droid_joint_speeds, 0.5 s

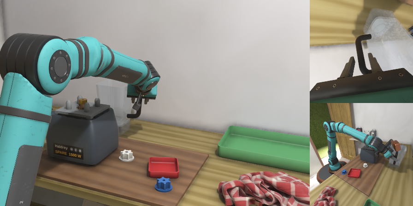R joints 24 18 89 45 35 -55, 936 -297 147, 77 9 -63, -6 100 7, 40. Camera -452 -322 539, 96 -3 -28, -2 -100 3

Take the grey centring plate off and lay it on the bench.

[-0.01, -0.29, 0.19, -0.33, -0.02, 0.42, 0.63]
